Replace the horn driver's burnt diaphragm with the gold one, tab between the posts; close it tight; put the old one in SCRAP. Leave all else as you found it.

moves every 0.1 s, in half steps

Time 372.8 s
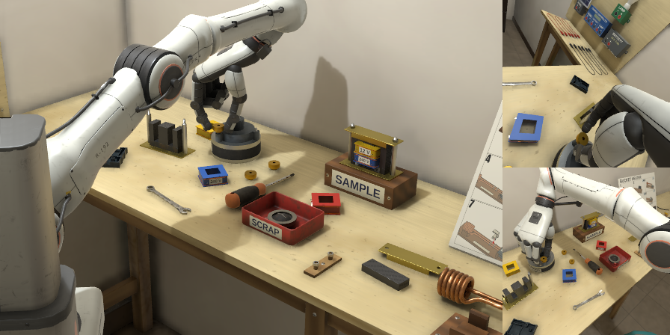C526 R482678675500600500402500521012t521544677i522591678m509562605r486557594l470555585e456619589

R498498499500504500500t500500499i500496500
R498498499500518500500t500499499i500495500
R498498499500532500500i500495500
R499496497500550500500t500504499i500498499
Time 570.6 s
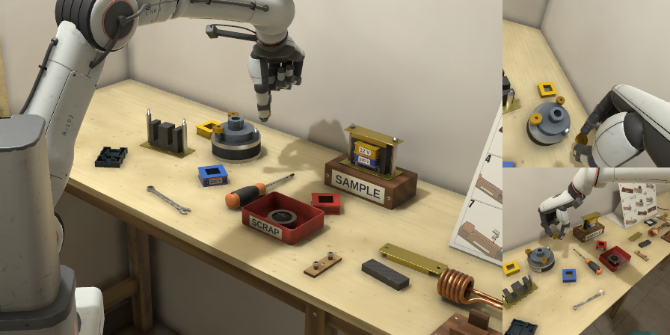C526 R507667671501600499508501600009t522544676i522586678m510564589r486560580l469559572e441584560

R484500524501438503500
R484500524502438501500
R485502522501440503500
R486506519499448502500
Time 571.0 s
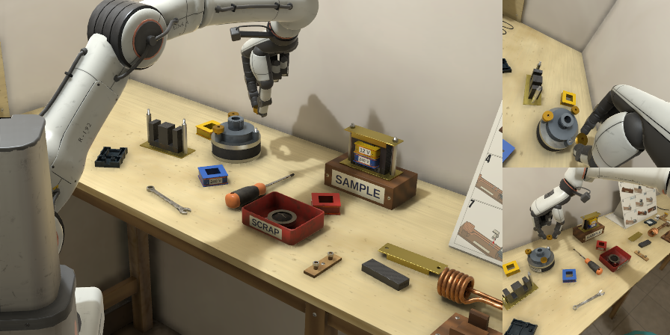C526 R504667677501600500463500593010t522544676i522586678m510564589r485561579l469560572e450594570

R490522512499466502500
R492534504499484502500
R498534499499494502500
R498524499
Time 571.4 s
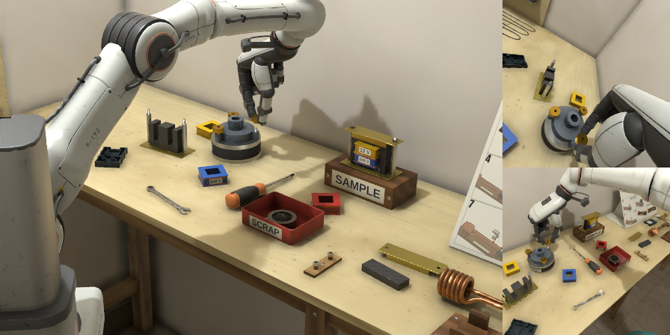C526 R503674678500600500452500588010t522544676i522586678m510564589r485561579l469560572e455601575

R499512497
R499502497502502501500
hold
R499496497500500500500
